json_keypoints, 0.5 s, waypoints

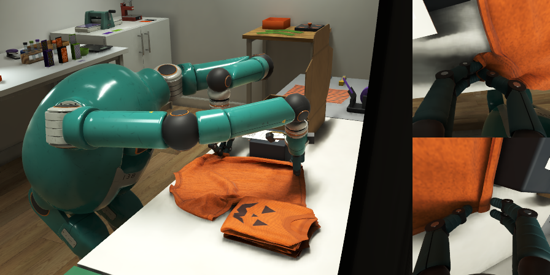R 600 144 811, -10 45 -89, -29 84 46, 30, tips 0 -24 146, 12 23 147, -12 23 147. L 348 150 799, 0 1 -100, -16 -99 -1, 0, tips 0 3 141, 12 -7 144, -12 -8 145. Base. Camera 996 -1056 1408, -46 80 -38, 87 49 -3
{"right": {"points": [611.9, 89.3, 917.3, 606.8, 122.6, 799.5, 592.4, 164.9, 822.8], "thumb": [0.0, -24.3, 145.7], "index": [11.5, 23.2, 146.9], "middle": [-11.5, 23.0, 146.8]}, "left": {"points": [348.0, 148.5, 919.4, 346.0, 139.7, 799.3, 349.3, 159.4, 799.5], "thumb": [0.0, 3.2, 141.4], "index": [11.5, -6.5, 144.2], "middle": [-11.5, -7.8, 144.8]}, "base": [0.0, 0.0, 0.000]}

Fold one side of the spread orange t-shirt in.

{"right": {"points": [609.9, 91.6, 915.7, 604.6, 126.0, 798.3, 590.8, 166.3, 820.6], "thumb": [0.0, -23.1, 145.8], "index": [11.5, 22.8, 146.1], "middle": [-11.5, 23.2, 146.0]}, "left": {"points": [348.0, 148.6, 919.2, 346.0, 139.8, 799.1, 349.2, 159.5, 799.3], "thumb": [0.0, -16.7, 129.0], "index": [11.5, 11.4, 135.1], "middle": [-11.5, 12.0, 134.7]}, "base": [-0.1, 0.0, 0.000]}
